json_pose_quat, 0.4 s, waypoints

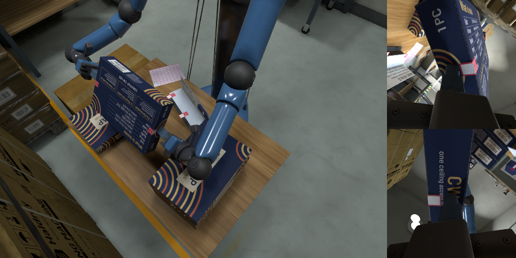R 531 -246 923, 15 99 3, -67 12 -74, 0. L 573 114 927, -24 -92 -31, 36 -38 85, 0. Base. Camera 850 471 1694, -40 -31 -86, -59 80 -1
{"right": {"position": [0.531, -0.246, 0.923], "rotation": [0.685, -0.630, 0.300, 0.210], "gripper": 0.000}, "left": {"position": [0.573, 0.114, 0.927], "rotation": [0.551, 0.804, 0.084, -0.208], "gripper": 0.000}, "base": [0.000, 0.000, 0.000]}

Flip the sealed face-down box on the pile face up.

{"right": {"position": [0.525, -0.246, 0.939], "rotation": [0.684, -0.543, 0.397, 0.282]}, "left": {"position": [0.565, 0.105, 0.947], "rotation": [0.583, 0.733, 0.187, -0.296]}}
